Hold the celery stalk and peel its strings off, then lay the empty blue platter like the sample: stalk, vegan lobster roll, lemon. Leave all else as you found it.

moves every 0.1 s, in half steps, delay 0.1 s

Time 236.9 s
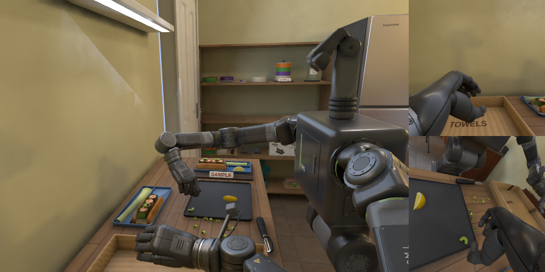C515 R481616471507600506564500423021t517522607i517572607m506543574r491540566l479539559e524574523 L465599382445557561580558517029t515475625i521431626m504431625r488430621l473428609e554577292

R507554505500498500500i500499500m500500501e506516501
R507558505500498500500t500501500i500499500m500500499r500500498l500500499
R505550503500498500500t500499500m500500501r500500501l500501500
R502538502t500501500i500498500m500500499r500500499l500501499
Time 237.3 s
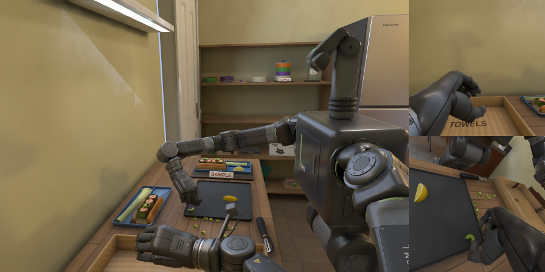C515 R482627472506600506565500424018t517524606i517570607m506544573r490540565l479539559e526578523 L465599382445557561580558517029t515475625i521431626m504431625r488430621l473428609e554577292

R502532502i500499501m500500501r500500501l500500501
R502528502i500499500m500500499
R502522502t500499500m500500501
R502512500t501500500
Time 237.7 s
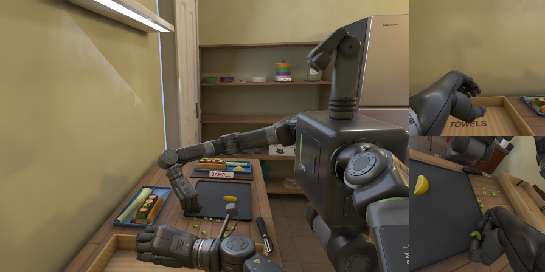C515 R482633472506600506565500424016t517525606i517569607m506544574r490540566l478539559e526580522 L465599382445557561580558517029t515475625i521431626m504431625r488430621l473428609e554577292

Rt500500501
R502508502t500500501i500500501
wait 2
R504508501t500504501i501495500
hold
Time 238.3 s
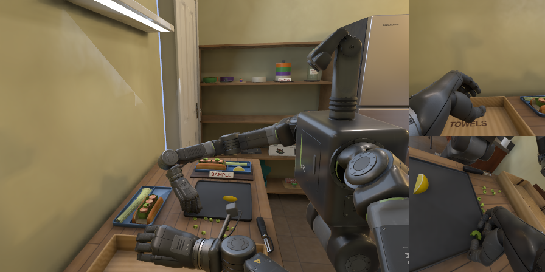C515 R482633472505600506566501424015t517526605i517568608m506544575r490540566l478539559e526580522 L465599382445557561580558517029t515475625i521431626m504431625r488430621l473428609e554577292

Ri500495500
Rt500503501i500495500
Ri501495500
Rt500503501i501494500
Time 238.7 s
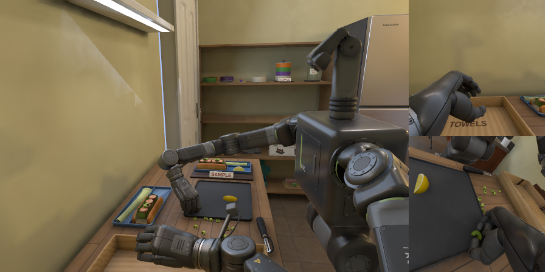C515 R482633472505600506566501424008t518529606i518561608m506544575r490540566l478539559e526580522 L465599382445557561580558517029t515475625i521431626m504431625r488430621l473428609e554577292

Rt500503501i501495500
Rt499504501i500495500
Rt499500500i500499499
Rt499501499i500498498m500500498r500500498l501500498
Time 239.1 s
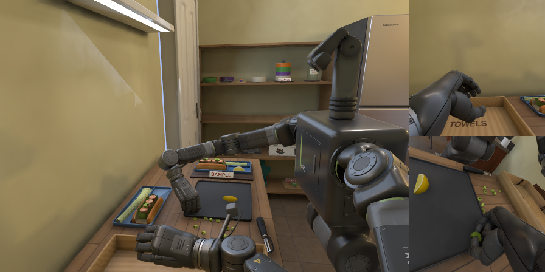C515 R482633472505600506566501424004t518531607i518558609m506544575r490540566l478539559e526581522 L466598382445557561580558517029t515475625i521431626m504431625r488430621l473428609e554577292

R502500500t500501499m500500497r500500497
R502488500m500500497r500500497l501500497
R500476500498502498500m500500497r500500497
R496464503498506500500
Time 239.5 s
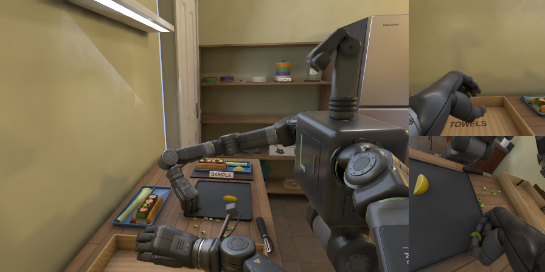C515 R482632472506600506565500424005t518531606i518558608m506544571r490540562l479539556e526580523 L465599382445557561580558517029t515475625i521431626m504431625r488430621l473428609e554577292

R493464503500514500500m500500497r500501498l500501499
R488468502500526500500
R482478501500534500500
R480484504500538500500
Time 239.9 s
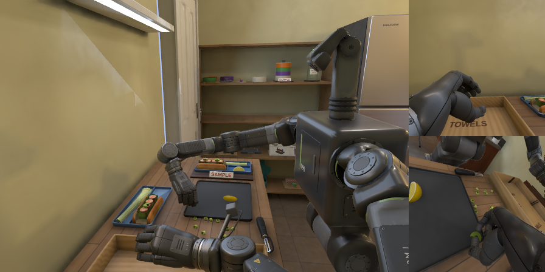C515 R480626472507600505553500415005t518531606i518558608m506544568r490541561l479540555e527578525 L465599382445557561580558517029t515475625i521431626m504431625r488430621l473428609e554577292

R478488504500540500500e509492517
R478488504500540500500
R478488502500540500500
R478488502500542500500
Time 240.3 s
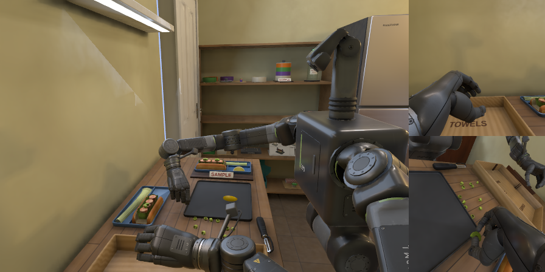C515 R475624473508600503528500404005t518531606i518558608m506544568r490541561l479540555e529577528 L465599382445557561580558517029t515475625i521431626m504431625r488430621l473428609e554577292

R478490504500542500500
R478490504500540500500
R480488504500540500500
R478488502500540500500
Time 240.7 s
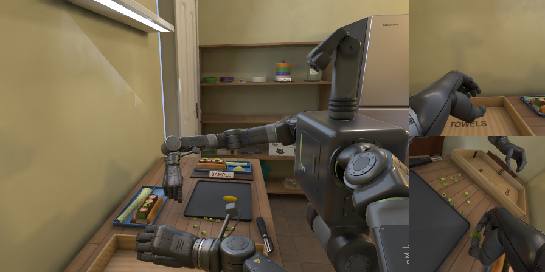C515 R471622473509600501504500400005t518531606i518558608m506544568r490541561l479540555e531577530 L465599382445557561580558517029t515475625i521431626m504431625r488430621l473428609e554577292

R478488502500542502500
R478490502500540502500
R480488504500540500500e511492514
R480488502500540500500e511488514
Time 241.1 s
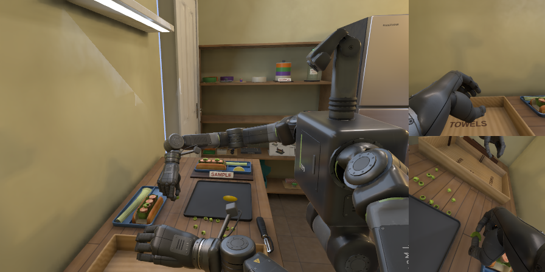C515 R466620474509600498476501403005t518531606i518558608m506544568r490541561l479540555e533577532 L465599382445557561580558517029t515475625i521431626m504431625r488430621l473428609e554577292

R478488504500542500500
R478490504500540500500
R478488502500540500500
R480488502500540502500
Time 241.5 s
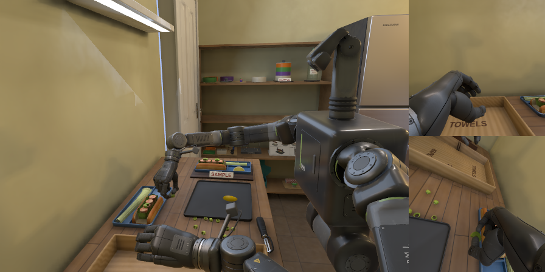C515 R462618474509600496450501414005t518531606i518558608m506544568r490541561l479540555e535575535 L465599382445557561580558517029t515475625i521431626m504431625r488430621l473428609e554577292

R480488502500540502500
R480488504500540500500
R478488504500540500500
R478490502500542500500
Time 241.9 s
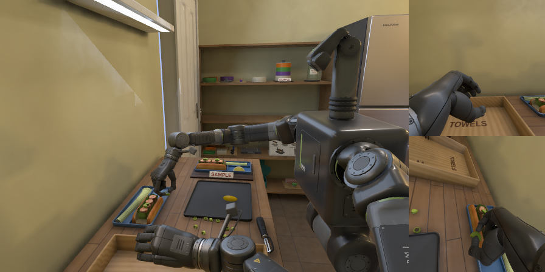C515 R457616475507600494428501431005t518531606i518558608m506544568r490541561l479540555e536574536 L465599382445557561580558517029t515475625i521431626m504431625r488430621l473428609e554577292

R478490502500542500500
R480488502500540500500
R480486502500540500500
R480488502502542500500e489488494
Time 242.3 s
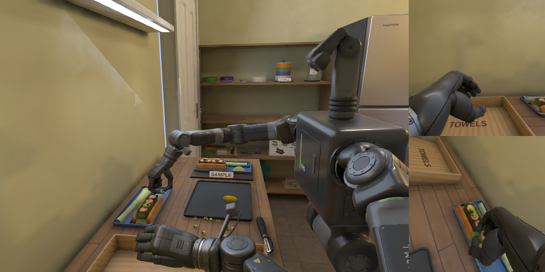C515 R453615475506600492411501453005t518531606i518558608m506544568r490541561l479540555e535573536 L465599382445557561580558517029t515475625i521431626m504431625r488430621l473428609e554577292

R478488502502542500500
R478488502500542502500
R480488502500540500500
R480490502500540500500
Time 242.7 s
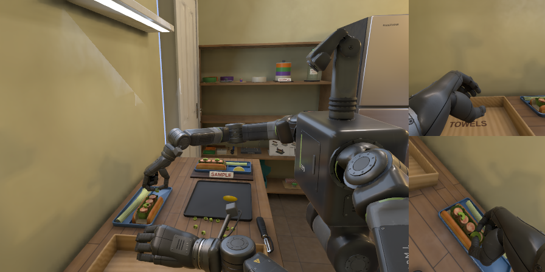C515 R447612475503600491401501484005t518531606i518558608m506544568r490541561l479540555e532571533 L465599382445557561580558517029t515475625i521431626m504431625r488430621l473428609e554577292

R480488504500540500500
R482490501500536500500
R486490501500530500500
R490494502502520500500
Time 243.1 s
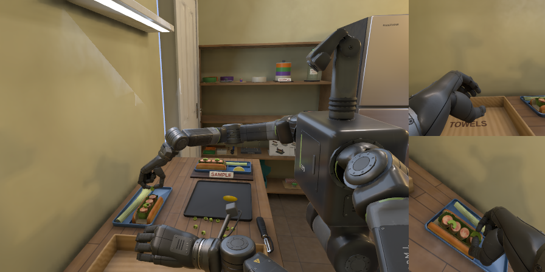C515 R443611475501600490400502508005t518531606i518558608m506544568r490541561l479540555e528571529 L465599382445557561580558517029t515475625i521431626m504431625r488430621l473428609e554577292

R494496503502512500500
hold
hold
hold
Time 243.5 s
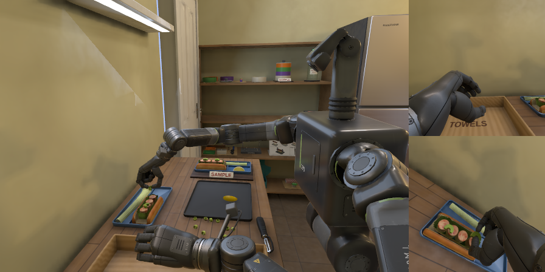C515 R442610476501600491401502513005t518531606i518558608m506544568r490541561l479540555e527571528 L465599382445557561580558517029t515475625i521431626m504431625r488430621l473428609e554577292

hold
hold
R504496499
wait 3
R500502500500498500500
R500508500500494500500
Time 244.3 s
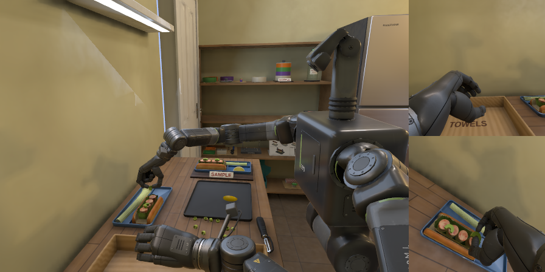C515 R443610476501600491401502513005t518531606i518558608m506544568r490541561l479540555e527571528 L465599382445557561580558517029t515475625i521431626m504431625r488430621l473428609e554577292

R500520498500490500500
R500528500500488500500
R500534500500488500500
R500532500498492502500
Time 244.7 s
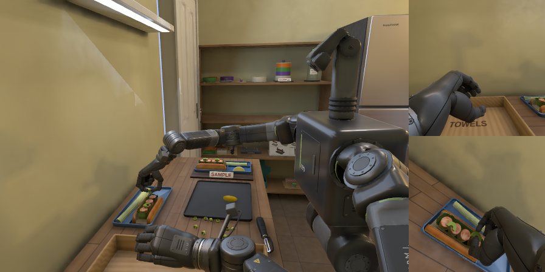C515 R442615475502600491400502507005t518531606i518558608m506544568r490541561l479540555e527572528 L465599382445557561580558517029t515475625i521431626m504431625r488430621l473428609e554577292

R502528500
R502520500500498500500
R502508500
R502502500
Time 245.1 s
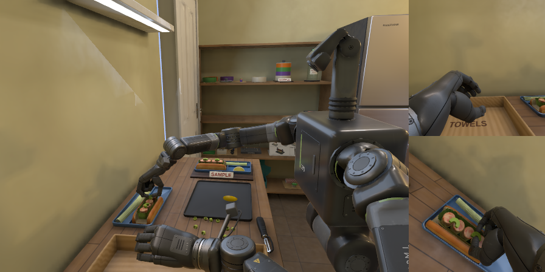C515 R442620475502600491400502503005t518531606i518558608m506544568r490541561l479540555e528575528 L465599382445557561580558517029t515475625i521431626m504431625r488430621l473428609e554577292

hold
hold
R502496502t499501499e500492502
R502494502t499500500i500499500
R500492502t500499500i500501500
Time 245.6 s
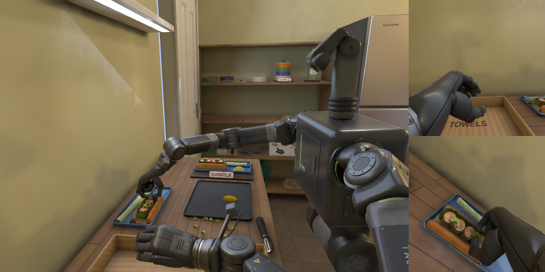C515 R442620475502600491400502504005t518531606i518558608m506544568r490541561l479540555e528574528 L465598382445557561580558517029t515475625i521431626m504431625r488430621l473428609e554577292

R502492502t501498500i500502500
R502482500t501498500i500503500
R502468500t500495501i499508500m500500502r500500502l500500502
R502446502t499497500m500500504r500499503l500499502
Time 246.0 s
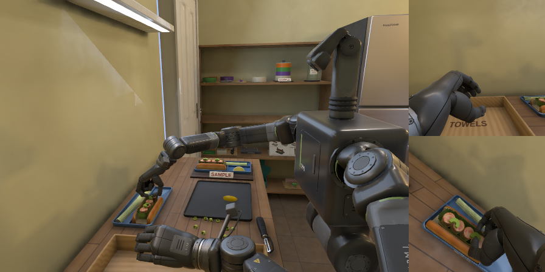C515 R442618475502600491400502504008t518529606i518561608m506544568r490541561l479540555e528573528 L465599382445557561580558517029t515475625i521431626m504431625r488430621l473428609e554577292

R502432502t499499500m500500505r500499503l500499503
R502436502r500500502
R502454502m500500502r500500502l500500502
R502474502
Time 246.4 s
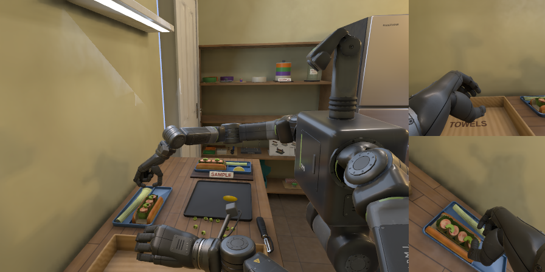C515 R442607475502600491400502504013t517527606i517567608m506544573r490540564l478539558e527568528 L465599382445557561580558517029t515475625i521431626m504431625r488430621l473428609e554577292

Rm500500501
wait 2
Rt500500501i500501502m500500501
Rt501494509i500509511m499501512
Rt500482517i501523517m498511532
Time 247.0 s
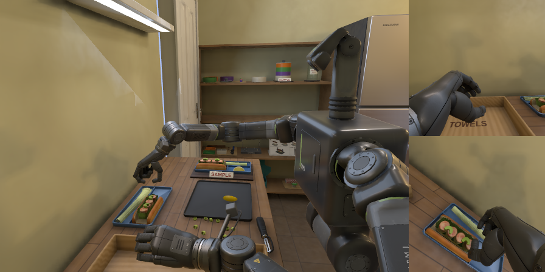C515 R442605475502600491400502504014t517527607i517567609m506543574r490540566l478539559e527568528 L465599382445557561580558517029t515475625i521431626m504431625r488430621l473428609e554577292

Rt499470515i503532512m499539546
Rt498471507i505524504m501559535
Rt499481500i505511499m502543515
Rt498491499i504505499m502525501
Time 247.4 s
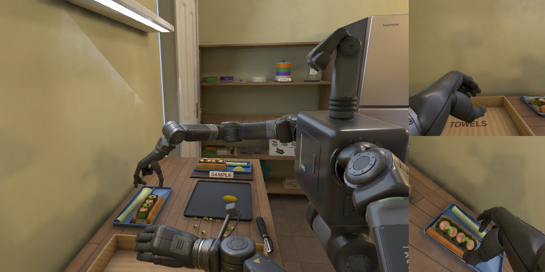C515 R442605475502600491400502504078t517497625i520601625m505580624r490540566l478539559e527568528 L465599382445557561580558517029t515475625i521431626m504431625r488430621l473428609e554577292

Rt499496499m500510500
Rm500506500
R504498501500498500500t500509501i500496500m500493500
R511498504500494500500t500515501i500489501m500488500
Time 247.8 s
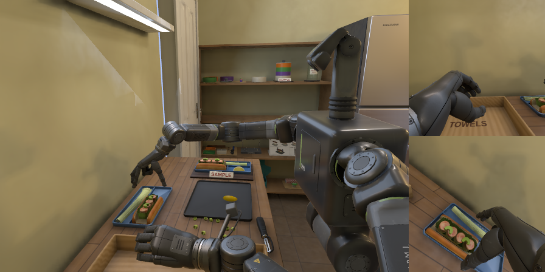C515 R442605475502600491400502503096t515489623i524605625m506606625r490540566l478539559e527568529 L465599382445557561580558517029t515475625i521431626m504431625r488430621l473428609e554577292

R523498506500488500500t500514501i500489500m500488500
R543500510500480500500t500512500i500493499m500488500
R559502513502472500500t499513500i500493499m500488500
R570502515502466500500t500513500i500489500m500488500e548492550
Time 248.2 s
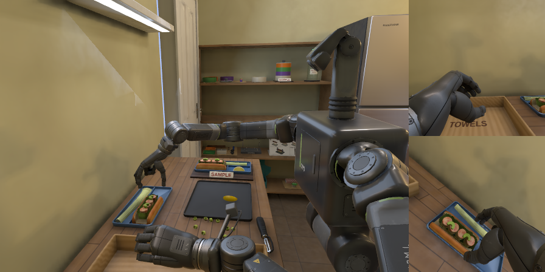C515 R448605476503600492400502493068t515507625i524591626m506589625r490540566l478539559e532568534 L465599382445557561580558517029t515475625i521431626m504431625r488430621l473428609e554577292

R576502516502462498500t500511500i500489500m500488500
R579502518502462498500t500509500i500488500m500488500
R578502516502462498500t500507500i500488500m500495500
R578504516502460498500t500502500i500495500m500495500
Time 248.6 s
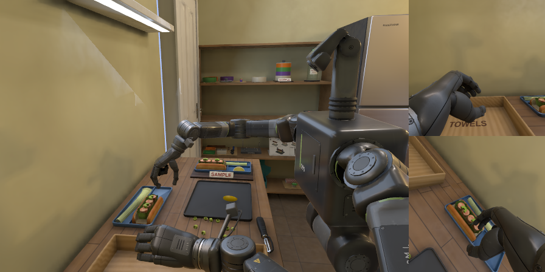C515 R460606479505600494404503472042t515519625i524578626m506575625r490540566l478539559e540567541 L465599382445557561580558517029t515475625i521431626m504431625r488430621l473428609e554577292

R578504516502460498500t500503500i500495500m500496500
R578502516502462498500t500503499i500498499m500497499l501500499
R576502516502462498500t500501500i500498500m500499500l501500500
R578502516501460496500i500499500
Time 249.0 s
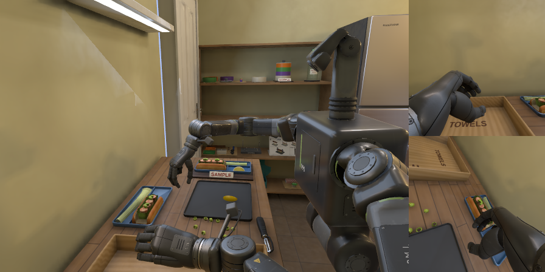C515 R476607482507600497415504447031t515524624i524570625m506570625r490540566l479539559e551566548 L465598382445557561580558517029t515475625i521431626m504431625r488430621l473428609e554577292

R578504516503460495500
R578504514504460497500
R576504514502462498500t500501500
R576504516502462498500
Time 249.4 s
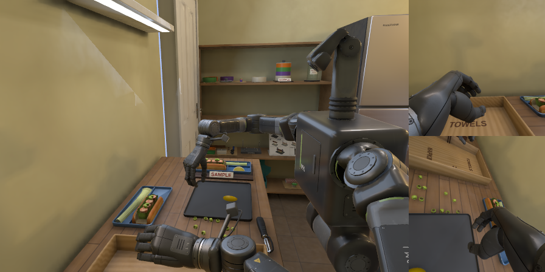C515 R493608485509600502435507424031t515524625i524569625m506570625r490540566l479539559e564563554 L465598382445557561580558517029t515475625i521431626m504431625r488430621l473428609e554577292

R578502516502462498500
R578504516502460498500
R574502514501462496500
R570504513501464496500
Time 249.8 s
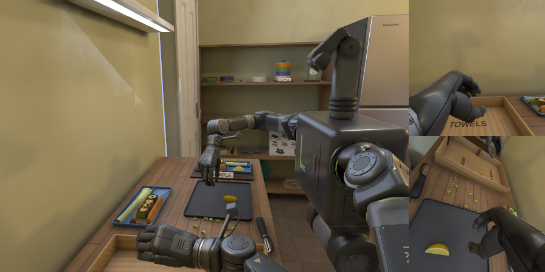C515 R507609488509600505454508412030t515524625i524569625m506570625r490540566l479539559e572561556 L466598382445557561580558517029t515475625i521431626m504431625r488430621l473428609e554577292

R557502512502470498500
R540502507502480500500
R523500504502488500500
hold
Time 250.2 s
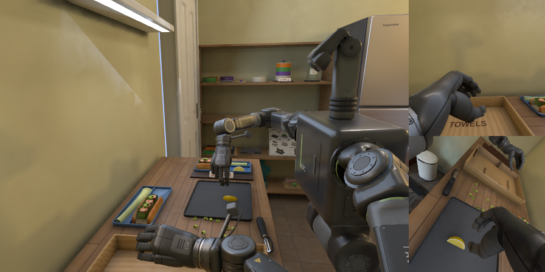C515 R519609491508599508474510404030t515524625i524569625m506570625r490540566l479539559e579558558 L466598382445557561580558517029t515475625i521431626m504431625r488430621l473428609e554577292

hold
R498498500500500498500
hold
hold
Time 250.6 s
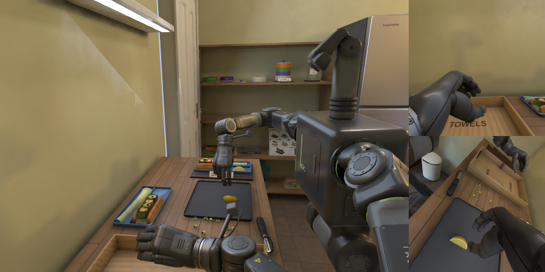C515 R520609491509599508476510404030t515524625i524569625m506570625r490540566l479539559e579558558 L466598382445557561580558517029t515475625i521431626m504431625r488430621l473428609e554577292

hold
hold
hold
R498500498
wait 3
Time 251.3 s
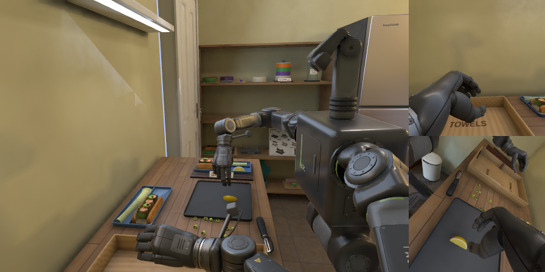C515 R519609491509599508476510404030t515525625i524569625m506570625r490540566l479539559e579558558 L466598382445557561580558517029t515475625i521431626m504431625r488430621l473428609e554577292

R500510502
R502522502
R505542503
R507556505500502500500
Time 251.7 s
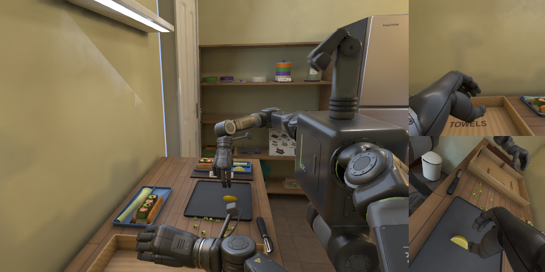C515 R520612491509599508476510404030t515525625i524569625m506570625r490540566l479539559e579558558 L466598382445557561580558517029t515475625i521431626m504431625r488430621l473428609e554577292

R507558505
R505550503
R502540502
R500534500
